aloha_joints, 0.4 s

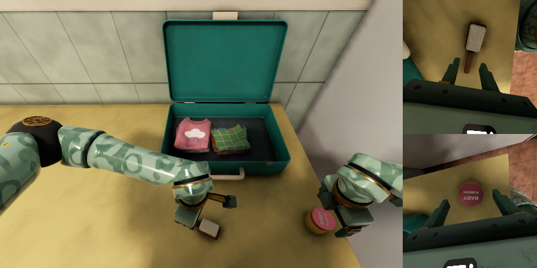R joints 74 76 -99 132 -152 98 122, 307 -355 874, 0 -20 -98, -100 -1 0, 92. L joints 79 16 -106 115 -143 95 142, 309 17 855, 0 -1 -100, -91 40 0, 43. Torso joints 349. Base. Head 0 48. Camera 141 0 1383, 67 0 -74, 0 -100 0
[1.371, 0.274, -1.842, 2.008, -2.500, 1.653, 2.473, 0.39, 1.283, 1.321, -1.734, 2.307, -2.647, 1.705, 2.135, 0.84, 0.349, 0.000, 0.000, 0.000, 0.001, 0.838]

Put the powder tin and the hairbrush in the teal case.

[1.320, 0.292, -1.874, 1.971, -2.540, 1.605, 2.465, 0.37, 1.220, 1.302, -1.749, 2.255, -2.673, 1.628, 2.169, 0.80, 0.349, 0.000, 0.000, 0.000, 0.001, 0.838]
